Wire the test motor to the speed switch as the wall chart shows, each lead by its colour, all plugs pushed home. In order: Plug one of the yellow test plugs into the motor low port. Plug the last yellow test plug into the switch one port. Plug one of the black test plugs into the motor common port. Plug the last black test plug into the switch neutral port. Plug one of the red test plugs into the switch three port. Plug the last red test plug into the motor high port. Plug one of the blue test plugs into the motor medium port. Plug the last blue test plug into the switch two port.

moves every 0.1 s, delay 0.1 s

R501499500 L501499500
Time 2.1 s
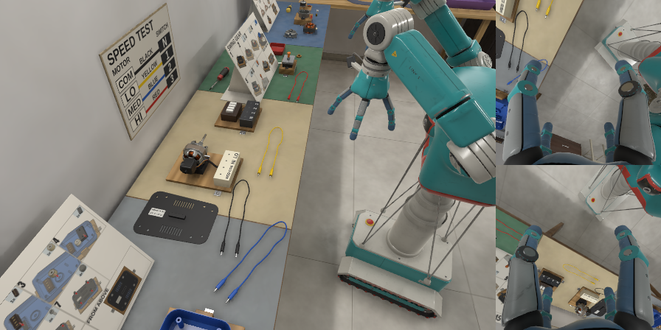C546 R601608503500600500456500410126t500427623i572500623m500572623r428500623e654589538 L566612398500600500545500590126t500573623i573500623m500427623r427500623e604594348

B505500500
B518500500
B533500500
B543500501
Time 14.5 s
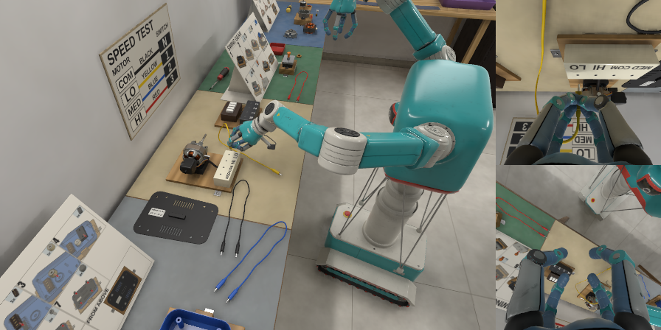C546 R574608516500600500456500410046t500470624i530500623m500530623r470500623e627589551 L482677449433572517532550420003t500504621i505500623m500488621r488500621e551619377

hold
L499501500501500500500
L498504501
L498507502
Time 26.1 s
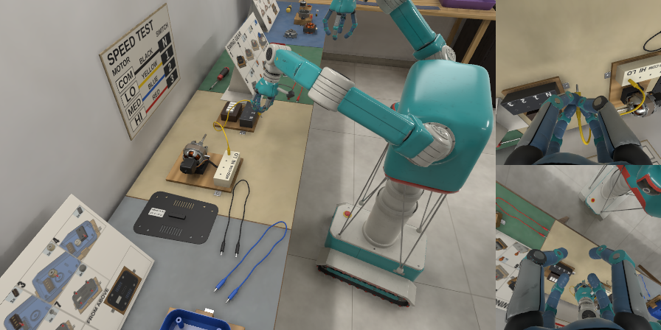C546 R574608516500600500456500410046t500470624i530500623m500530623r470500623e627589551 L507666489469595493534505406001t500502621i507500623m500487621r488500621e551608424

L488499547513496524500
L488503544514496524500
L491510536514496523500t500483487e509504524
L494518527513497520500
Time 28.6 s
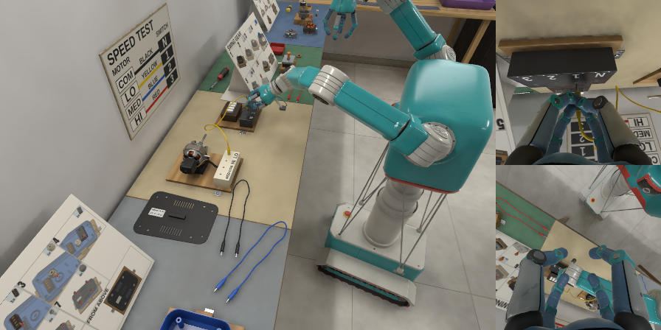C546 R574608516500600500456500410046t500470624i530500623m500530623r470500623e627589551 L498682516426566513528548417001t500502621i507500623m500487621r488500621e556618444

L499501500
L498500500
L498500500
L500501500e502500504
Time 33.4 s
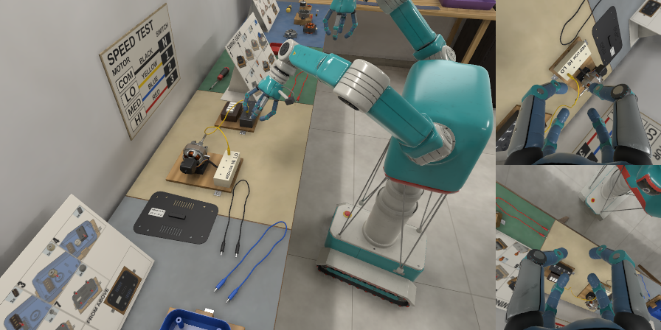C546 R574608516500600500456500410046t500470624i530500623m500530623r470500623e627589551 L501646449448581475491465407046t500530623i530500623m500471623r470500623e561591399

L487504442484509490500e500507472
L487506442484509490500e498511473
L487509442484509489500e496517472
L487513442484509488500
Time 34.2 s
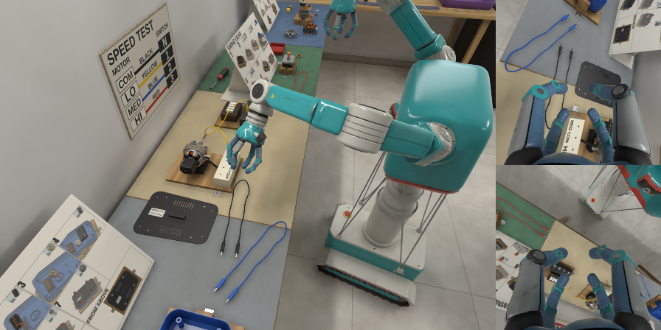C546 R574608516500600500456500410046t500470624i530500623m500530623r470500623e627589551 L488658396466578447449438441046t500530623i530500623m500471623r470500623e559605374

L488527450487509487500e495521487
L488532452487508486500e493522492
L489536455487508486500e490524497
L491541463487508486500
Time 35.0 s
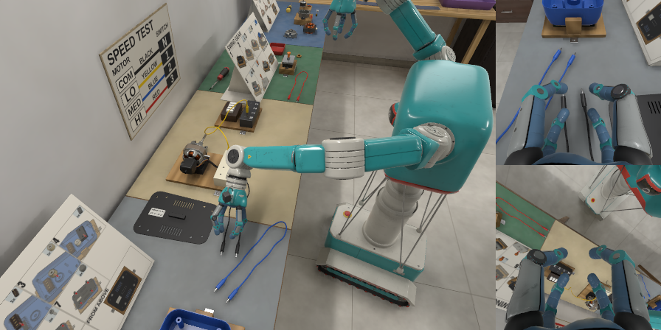C546 R574608516500600500456500410046t500470624i530500623m500530623r470500623e627589551 L480688366480569430419448472046t500530623i530500623m500471623r470500623e551622373

hold
hold
hold
L501499500
hold
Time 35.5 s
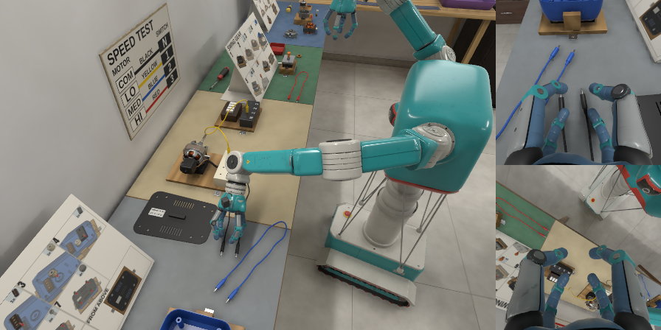C546 R574608516500600500456500410046t500470624i530500623m500530623r470500623e627589551 L479691365480568430419448473046t500530623i530500623m500471623r470500623e550624374

L499499499500503500500t500495500i495500500m500505500r506500500
L496501499500509500500
L495505498500513500500t500495500i495500500m500505500
L496508497500514500500i496500499m500504499r505500499e506505485
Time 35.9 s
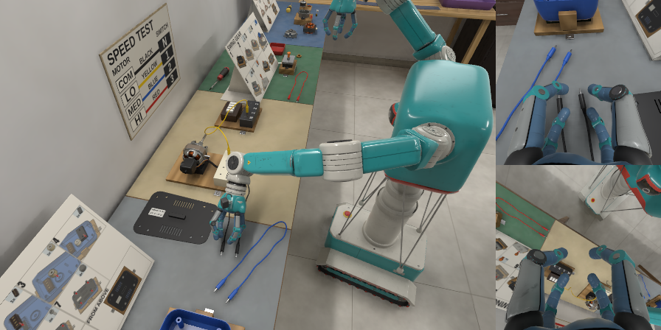C546 R574608516500600500456500410046t500470624i530500623m500530623r470500623e627589551 L478691365476568431417449478040t500527623i527500623m500473623r474500624e551624373

L497510497500511500500t500492497i488500495m500512495r512500495e504506489
L497511498t500498500i496500499m500503499r504500499
L498510499t500501501i501500501m500498501r497500501
L499507500
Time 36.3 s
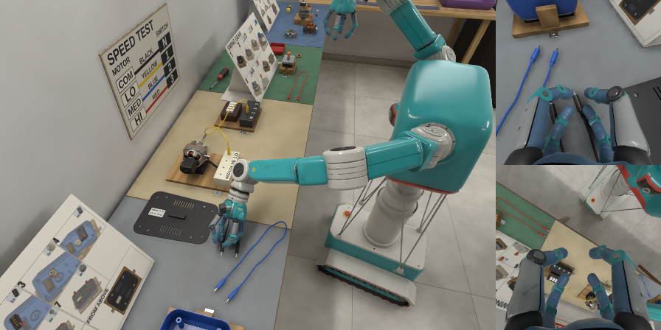C546 R574608516500600500456500410046t500470624i530500623m500530623r470500623e627589551 L476696364466568435415449490025t500520622i518500621m500482621r483500621e552626369

L501504500
Li502500501
hold
Lm500497501r496500501
hold
L500501500t500494500i495500500m500502501r503500501
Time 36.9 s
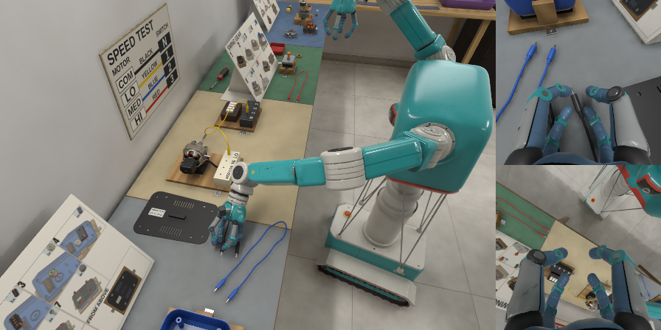C546 R574608516500600500456500410046t500470624i530500623m500530623r470500623e627589551 L476698364466568435415448490032t500524623i523500623m500479622r479500622e552628370

L500502500m500503501
L499503500t500494500i494500500r503500501
L500503499t500494500i494500500m500503501r504500501
L500503498t500494500i494500500m500503501r503500501
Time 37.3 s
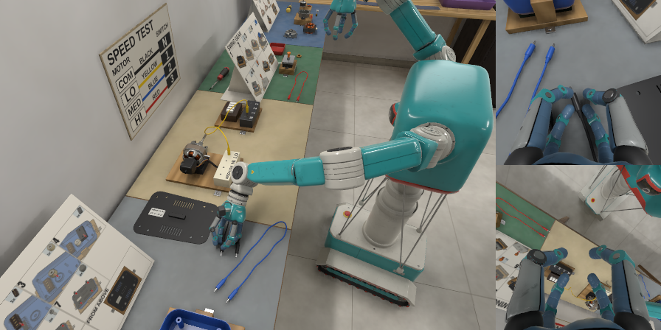C546 R574608516500600500456500410046t500470624i530500623m500530623r470500623e627589551 L476699365466568435415448490020t500517624i518500624m500483622r484500623e551628370

L500503498500500500500t500494500i494500500m500498501r499500501
Lt500494499i494500499r498500500
L500504497t500494499i494500499
Lt500495500i494500500
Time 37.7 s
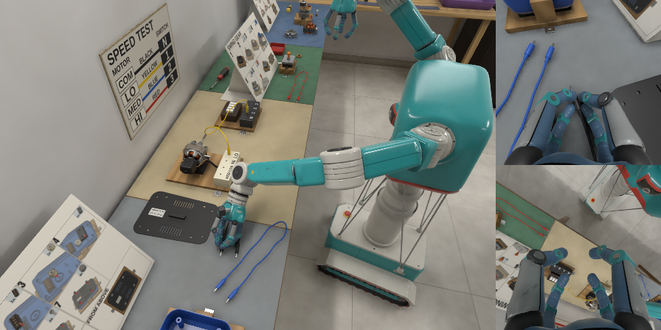C546 R575608516500600500456500410046t500470624i530500623m500530623r470500623e627589551 L476699365466568435415448490013t500510623i512500623m500484622r485500622e551628370

Lt500496500i495500500
Lt500496500i495500500
Lt500499499i497500499m500499501r499500501
Lt500494496i489500493m500507497r508500497
Lt500486490i478500484m500518490r518500489
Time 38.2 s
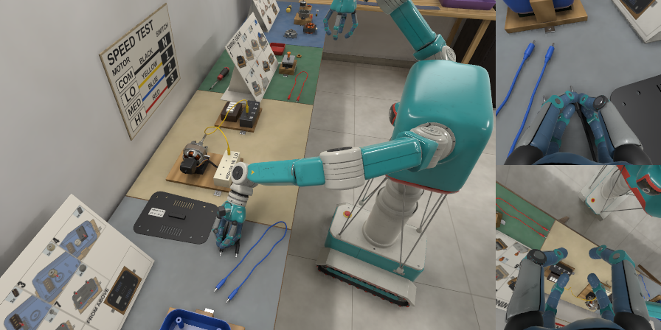C546 R575608516500600500456500410046t500470624i530500623m500530623r470500623e627589551 L476699365466568435415448490009t500506624i508500624m500484622r485500622e551628370

Lt500479485i470500475m500527482r528500481
Lt500483488i472500479m500523485r523500485
L500500499t500489493i476500484m500519489r517500490
L500496499t500490492i475500482m500520488r518500489
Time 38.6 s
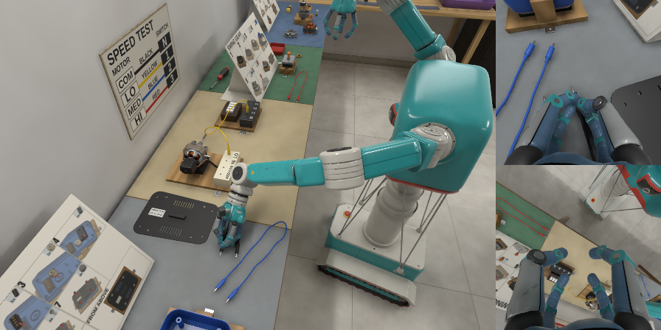C546 R575608516500600500456500410046t500470624i530500623m500530623r470500623e627589551 L476700364466568435415448490001t500500620i508500623m500486621r489500620e551628370

L500489499t500489492i474500481m500521487r519500488
L501481499t500488491i474500480m500522486r520500487
L501475499t500490493i477500484m500519489r517500490
L501471500
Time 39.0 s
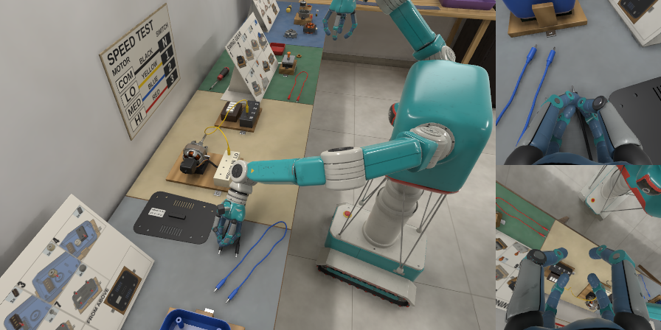C546 R574608516500600500456500410046t500470624i530500623m500530623r470500623e627589551 L475696364466568435415448490002t500501620i507500623m500486621r489500620e552627369

L501476500
L501487500
hold
hold
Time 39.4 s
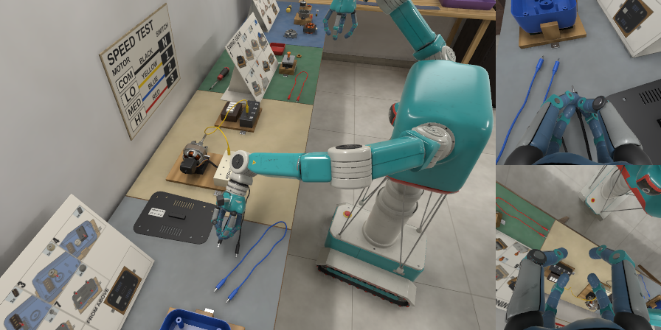C546 R574608516500600500456500410046t500470624i530500623m500530623r470500623e627589551 L476687364466568435415449490002t500501620i507500623m500486621r489500620e554623368

hold
hold
hold
L501498500
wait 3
L501483508508495509500
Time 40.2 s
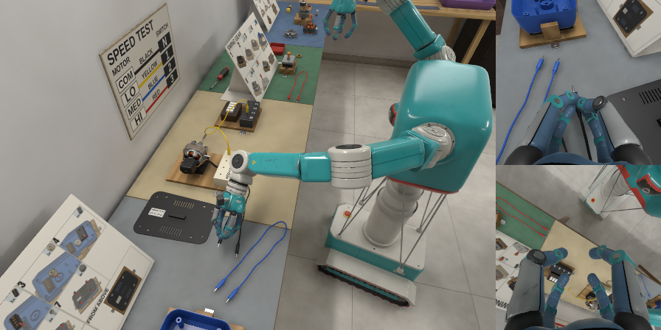C546 R574608516500600500456500410046t500470624i530500623m500530623r470500623e627589551 L476687364466568435415449490002t500501620i507500623m500486621r489500620e554623368

L502469518516489518500
L503467528521485521500
L502473536523483521500e506488498
L501478541524483521500
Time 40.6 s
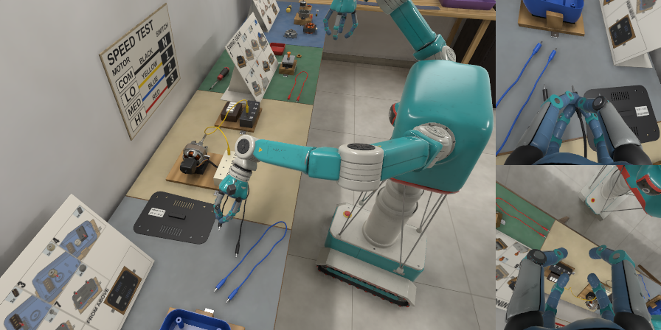C546 R574608516500600500456500410046t500470624i530500623m500530623r470500623e627589551 L476677374458573446434435463002t500501620i507500623m500486621r489500620e557620364

L501480544524483520500
L502482545525483518500
L502484546525483517500
L502487546526482516500
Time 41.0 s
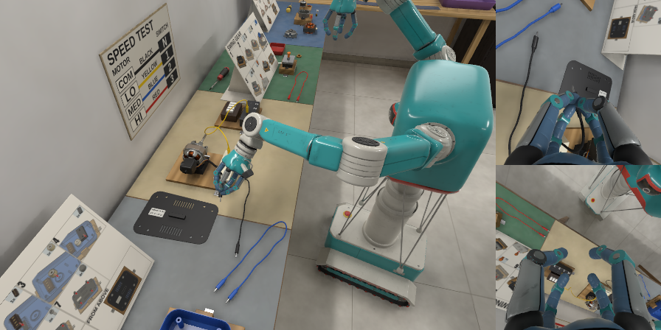C546 R574608516500600500456500410046t500470624i530500623m500530623r470500623e627589551 L476668396447577464471444423002t500501620i507500623m500486621r489500620e558616366

L502489546527482516500
L502491546529482515500e495497510
L502494545530483513500e495498510
L502497544530482512500i477500483r517500489e494501510
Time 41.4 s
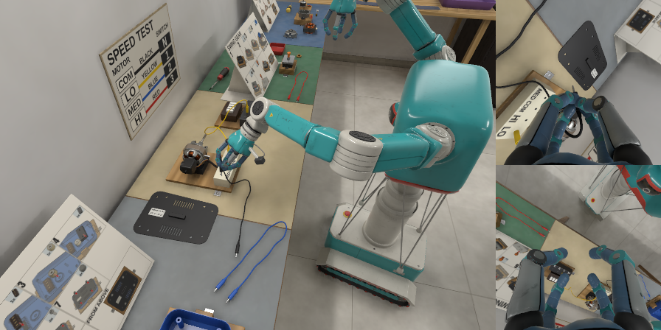C546 R574608516500600500456500410046t500470624i530500623m500530623r470500623e627589551 L477665414439576479500473404002t500501620i507500623m500486621r489500621e556616369

L502503541531482511500
L501511533530483510500
L502520523527486508500
L502527512517492505500
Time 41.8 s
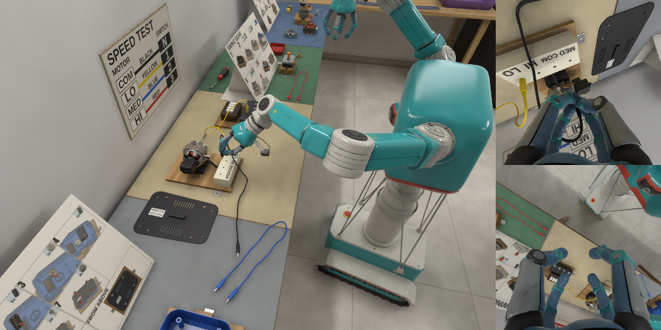C546 R574608516500600500456500410046t500470624i530500623m500530623r470500623e627589551 L477669431430572495526519405002t500501620i507500623m500486621r489500620e553618373

L501527503506497501500
L501517500
hold
hold
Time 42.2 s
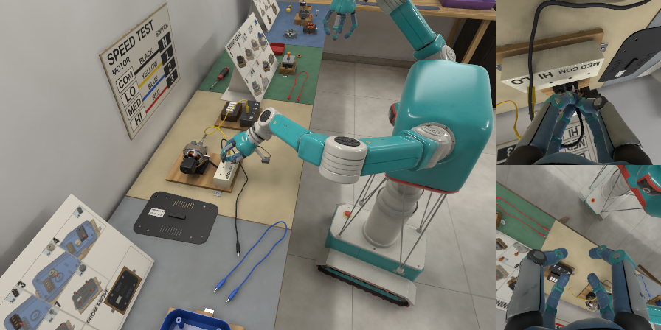C546 R574608516500600500456500410046t500470624i530500623m500530623r470500623e627589551 L477679433429570498531529409002t500501620i507500623m500486621r489500620e551623373

hold
L501503499501500501500
L502507499
L501507499
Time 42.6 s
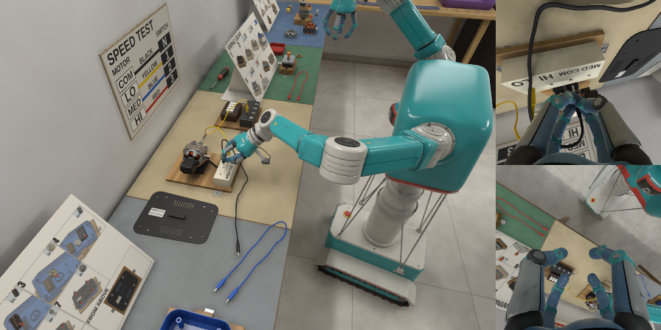C546 R574608516500600500456500410046t500470624i530500623m500530623r470500623e627589551 L477680433428570499530529409002t500501620i507500623m500486621r489500620e551623372

L500503500
L499501500
L499500500
L499500500
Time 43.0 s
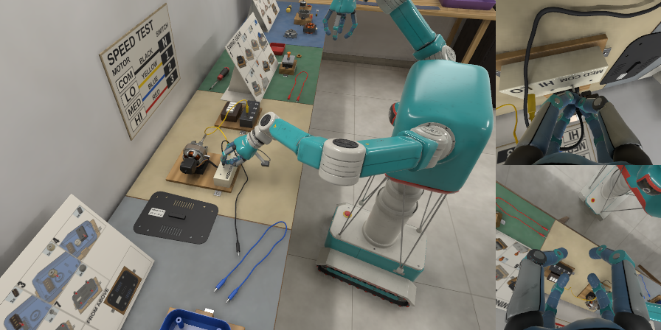C546 R574608516500600500456500410046t500470624i530500623m500530623r470500623e627589551 L476682433428570499530530409002t500501620i507500623m500486621r489500620e551625373

L499499501
L500500500
L502502499
L502502499t500489492i476500482m500520488r518500488
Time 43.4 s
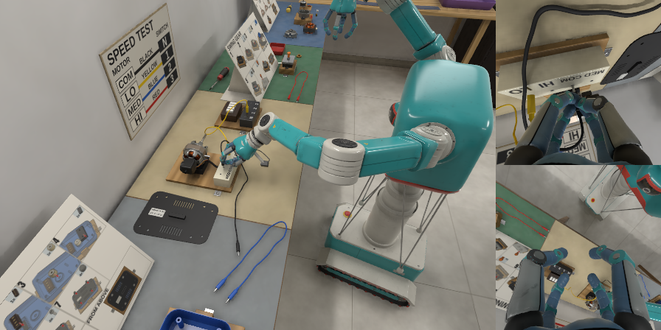C546 R574608516500600500456500410046t500470624i530500623m500530623r470500623e627589551 L476683433428570499530530409002t500501620i507500623m500486621r489500621e551625373

Lt500487490i473500479m500523485r521500485
Lt500489492i475500482m500520488r518500488
Lt500487490i473500479m500523485r521500486
L500500499t500485488i469500474m500527481r525500482
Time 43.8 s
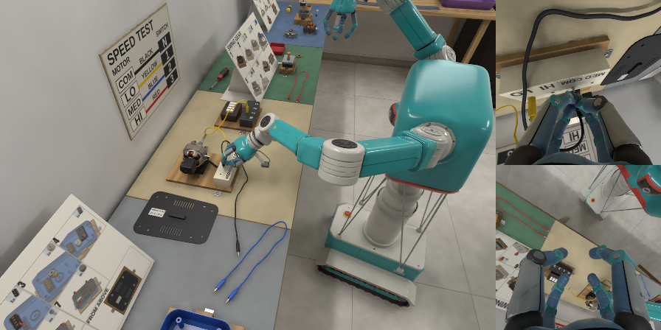C546 R574608516500600500456500410046t500470624i530500623m500530623r470500623e627589551 L477683433428570499530530409001t500501620i507500623m500486621r489500620e551625373

L500502499
L500505499
L500507499e499499503
L500508499e499499503
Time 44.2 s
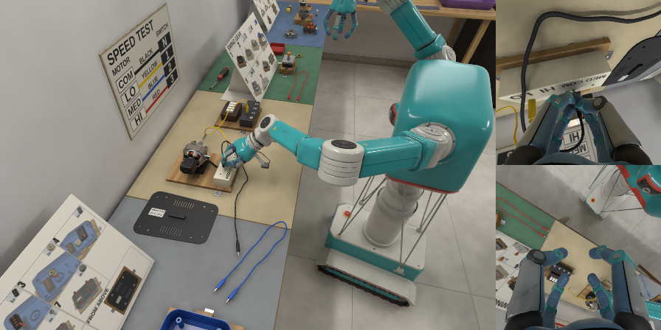C546 R574608516500600500456500410046t500470624i530500623m500530623r470500623e627589551 L477685433428570499530530409001t500500619i507500623m500486621r489500620e550625373

L500509499e498504502
L500510499e498504502
L500509499e498504502
hold
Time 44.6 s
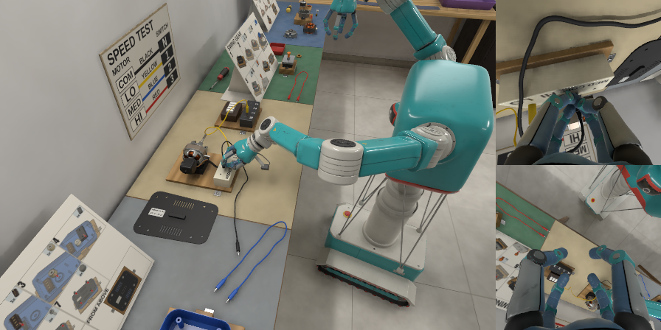C546 R575608516500600500456500410046t500470624i530500623m500530623r470500623e627589551 L476686433428569499530530410001t500500619i507500623m500486621r489500621e550626374

hold
L501503499i470500475r524500482
L501501499t500496494i481500484m500518488r515500489
L501500499t500515502i504500497m500500498r497500499
L502499499t500524504i521500501m500486502r483500503
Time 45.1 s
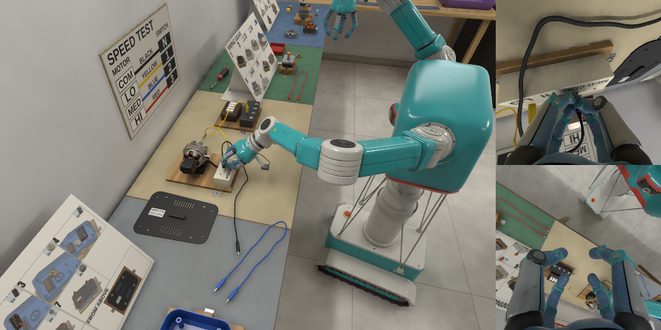C546 R574608516500600500456500410046t500470624i530500623m500530623r470500623e627589551 L476686433428569499530530410001t500500619i507500623m500486621r489500620e550626374

Lt500527505i522500502m500483503r480500504
L501497500i521500503m500484503r481500503
L501499500i521500503m500493501r491500501
Li521500503r498500500
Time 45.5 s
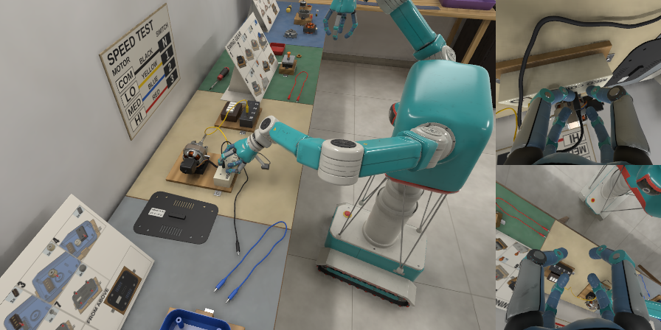C546 R574608516500600500456500410046t500470624i530500623m500530623r470500623e627589551 L477685433428570499530530409042t500527623i517500621m500472623r472500623e550625373

L501500500i521500503
L502500500i521500503
L504497500i520500502
L509493501i520500503
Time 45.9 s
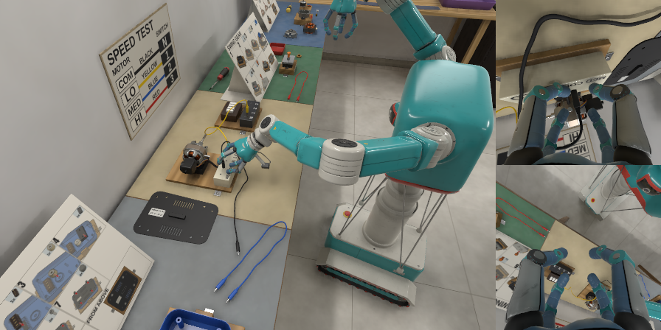C546 R574608516500600500456500410046t500470624i530500623m500530623r470500623e627589551 L477685433428570499530530410047t500530623i525500621m500470623r470500623e551625373

L514487501i519500503
L518481500
L525470500499500500500i502500501
L531464499496501498500i489500499
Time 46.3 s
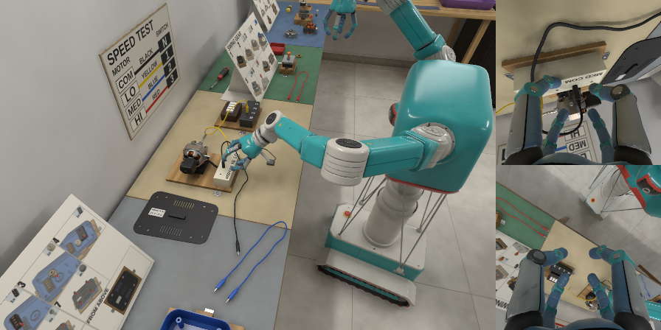C546 R574608516500600500456500410046t500470624i530500623m500530623r470500623e627589551 L482680433429570499530529409047t500530623i543500624m500470623r470500623e552623371

L525471487486505491500i487500499
L514484474476509484500i489500499
L505494464473510481500e504489501
L501499459474511480500
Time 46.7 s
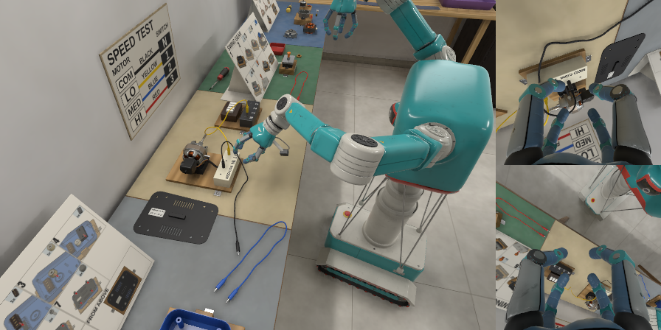C546 R574608516500600500456500410046t500470624i530500623m500530623r470500623e627589551 L492669425440579486524501403047t500530623i532500624m500470623r470500623e557616368

L500502456476512480500
L498505454477512479500
L496507453477511478500
L496508454478511477500
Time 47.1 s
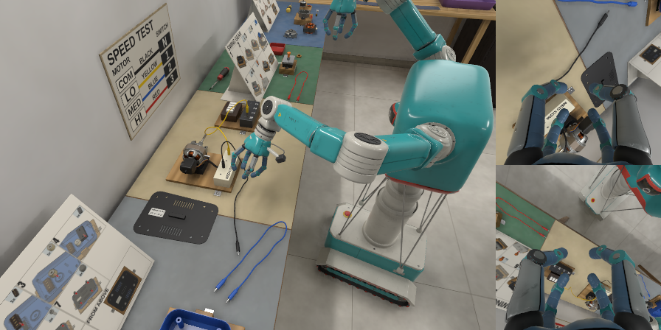C546 R574608516500600500456500410046t500470624i530500623m500530623r470500623e627589551 L492671408459585468505467406047t500530623i530500624m500470623r470500623e558616367

L496509454480512476500
L495511454482512476500
L495513455483511475500e491507511
L495515456483511474500e489509514
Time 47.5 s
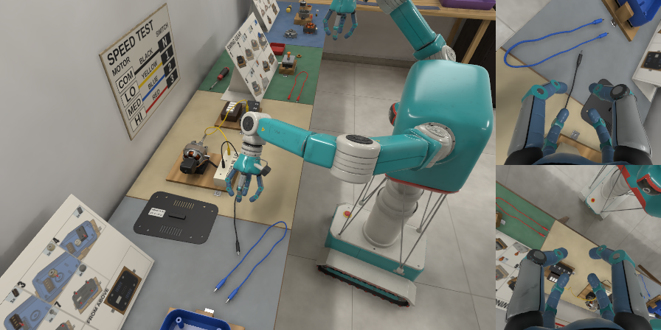C546 R574608516500600500456500410046t500470624i530500623m500530623r470500623e627589551 L491676387482583447473444421047t500530623i530500624m500470623r470500623e555618369

L496517460484511473500e487515516
L497521465486509474500e486520518
L499524476491506483500e489518513
L501524486496503492500
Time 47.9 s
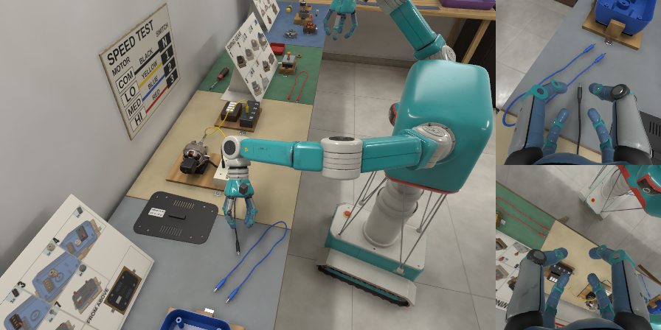C546 R574608516500600500456500410046t500470624i530500623m500530623r470500623e627589551 L489684370504571430440446441047t500530623i530500624m500470623r470500623e550625376

L502515493
L501504497499501500500
L500499500
L500498500500500500500
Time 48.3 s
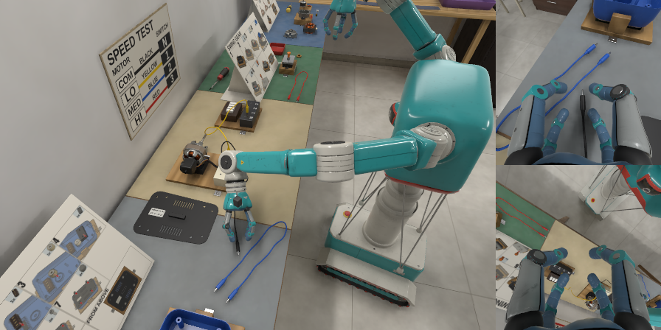C546 R574608516500600500456500410046t500470624i530500623m500530623r470500623e627589551 L489691366507568427434448445047t500530623i530500624m500470623r470500623e548629377

hold
hold
hold
hold
L498506498500498500500t500494500i494500500m500506500r506500500
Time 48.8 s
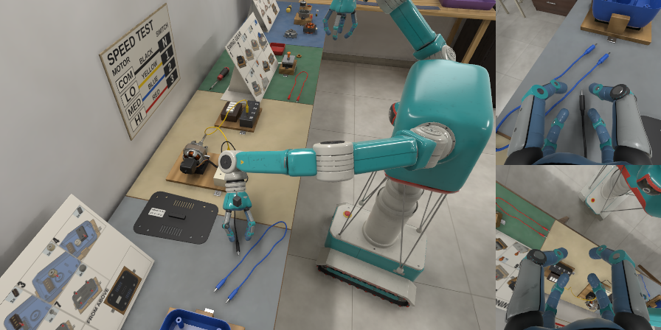C546 R574608516500600500456500410046t500470624i530500623m500530623r470500623e627589551 L489691366508568427434448445047t500530623i530500624m500470623r470500623e548629377

L495513497500497500500
L496515497i494500500r506500500
L499512497t500497499i494500498m500505498r505500498
L501508497t500499500i498500500m500502500r502500500
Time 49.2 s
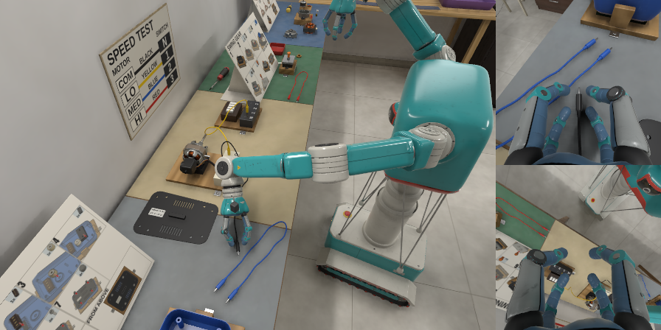C546 R574608516500600500456500410046t500470624i530500623m500530623r470500623e627589551 L487696365510568427436449443036t500524623i525500624m500475623r476500623e546633380

L501506498
hold
L501501500
Lr498500501
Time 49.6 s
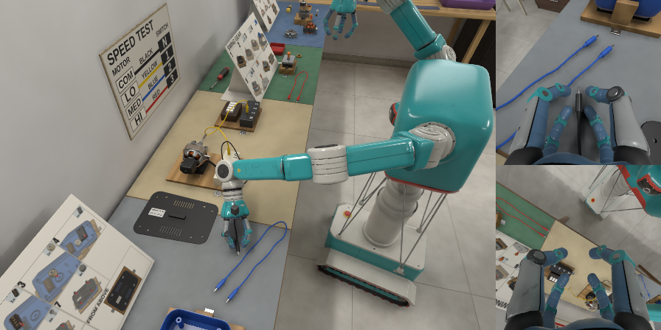C546 R574608516500600500456500410046t500470624i530500623m500530623r470500623e627589551 L487698364509568427436448443032t500523623i523500624m500478623r478500623e546634380

Lm500498501
Lt500495500i495500500m500503501r503500501
L501502499i494500500m500504501r504500501
L501503499t500494499i494500499m500504500r505500500
L501503499t500494500i494500500m500505500r505500500
L501503499t500495500i494500500m500504500r505500500
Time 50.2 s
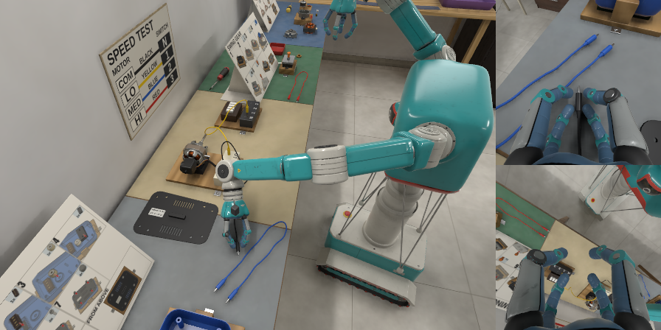C546 R574608516500600500456500410046t500470624i530500623m500530623r470500623e627589551 L487699365509568427436448443023t500518623i519500624m500482623r483500623e546635380

L501503498t500496500i495500500m500501501r499500500
L501503498t500495500i494500499m500498500
L501504498t500495500i494500499r498500500
Lt500495500i495500500
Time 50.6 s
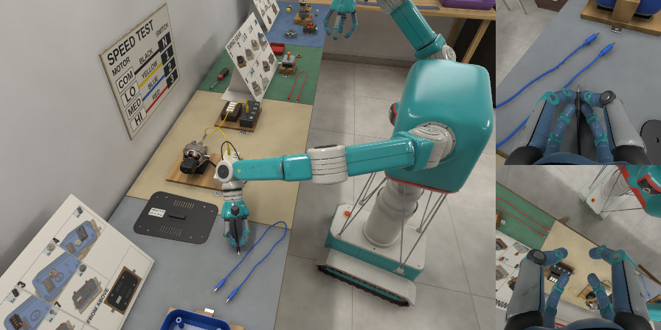C546 R575608516500600500456500410046t500470624i530500623m500530623r470500623e627589551 L487699365509568427436448443014t500513623i513500623m500485623r485500622e546635380

Lt500495500i495500500r498500501
Lt500495500i495500500
Lt500495500i494500500
Lt500497497i494500496m500502499r502500499
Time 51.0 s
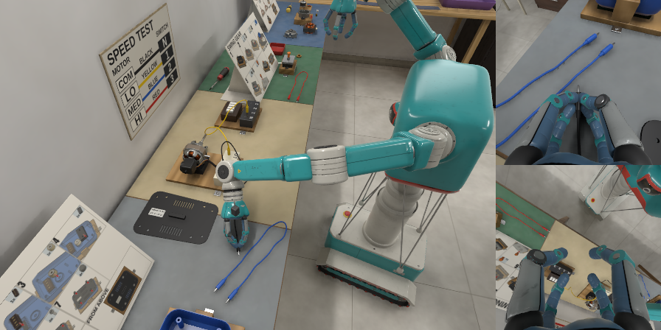C546 R575608516500600500456500410046t500470624i530500623m500530623r470500623e627589551 L487700365509568427436448443008t500507624i508500624m500485622r486500622e546635380

Lt500490493i484500489m500512494r513500494
Lt500483486i475500479m500522486r523500486
Lt500479484i470500474m500527481r528500480
Li471500475
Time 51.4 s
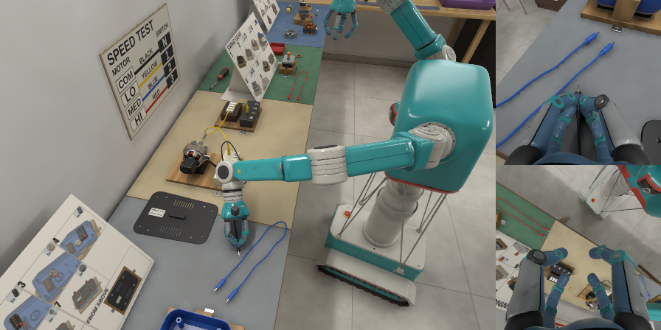C546 R574608516500600500456500410046t500470624i530500623m500530623r470500623e627589551 L487700365509568428436448443003t500504621i505500622m500487620r488500621e546635380

L501498498r526500481
L501493498
L501484499
L501476500t500486491i478500484m500519489r519500488
L501472500t500487492i479500485m500518490r518500489
